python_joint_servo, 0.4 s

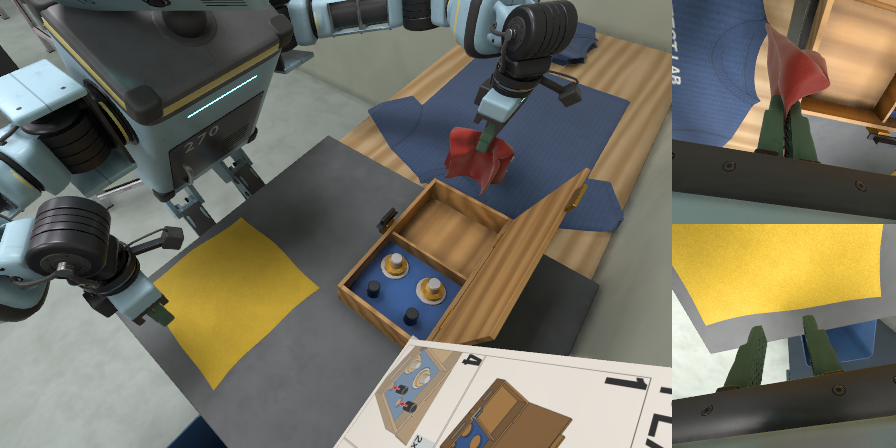R joints 119 79 -74 134 99 -100 -33, 359 -340 946, 1 0 -100, 100 -2 1, 36. L joints 134 33 -89 69 -82 103 -144, 615 252 1019, -2 0 -100, -1 -100 0, 4. Torso joints 357. Base. Camera 718 -310 1464, -38 44 -81, 77 63 -2
right.servo_j([2.075, 1.383, -1.294, 2.345, 1.734, -1.744, -0.578])
right.gripper.move(0.036)
left.servo_j([2.341, 0.575, -1.545, 1.200, -1.430, 1.798, -2.510])
left.gripper.move(0.004)
torso.move(0.357)
base.move(0.000, 0.000, 0.000)

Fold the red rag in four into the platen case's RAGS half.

right.servo_j([2.074, 1.384, -1.294, 2.344, 1.734, -1.743, -0.579])
left.servo_j([2.337, 0.547, -1.550, 1.134, -1.448, 1.791, -2.547])
left.gripper.move(0.000)
